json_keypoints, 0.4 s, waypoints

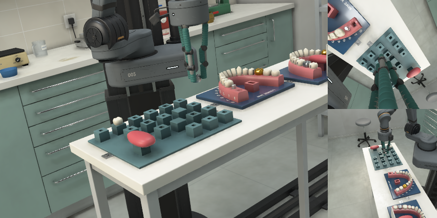R 379 137 98, 0 -1 -100, 88 48 -1, 26. Base. Camera 1458 -62 390, -94 9 -32, 14 98 -14
{"arm": {"points": [379.5, 138.0, 218.0, 359.3, 125.5, 98.2, 399.5, 147.7, 97.9]}, "base": [0.0, 0.0, 0.000]}

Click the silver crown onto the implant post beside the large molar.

{"arm": {"points": [322.0, 212.5, 216.9, 309.4, 195.1, 97.1, 333.8, 228.4, 96.8]}}
